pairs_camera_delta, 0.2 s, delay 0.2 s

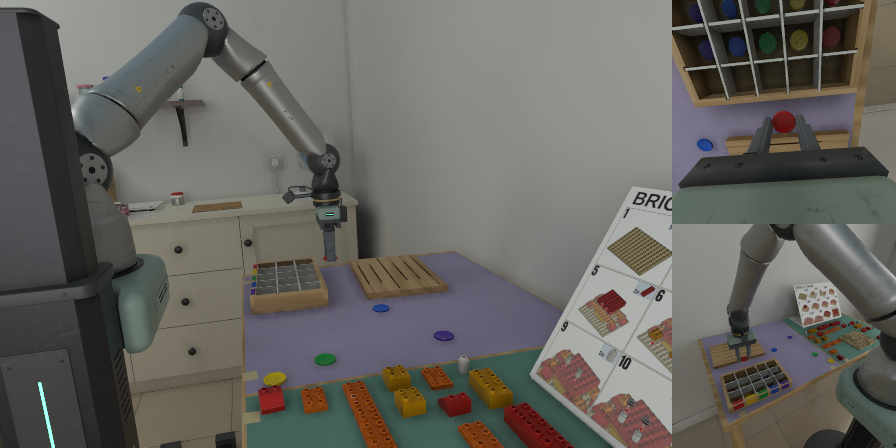R -14 72 1091, 6 98 20, -14 -19 97, 34. Base. Camera 369, -6 -98 -21

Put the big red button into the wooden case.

position x=-59 y=-3 z=+61 rotation rx=+0.1 ry=+0.0 rz=+0.1 grip=-5 | base forward=+0 left=+0 turn_left=+0.0
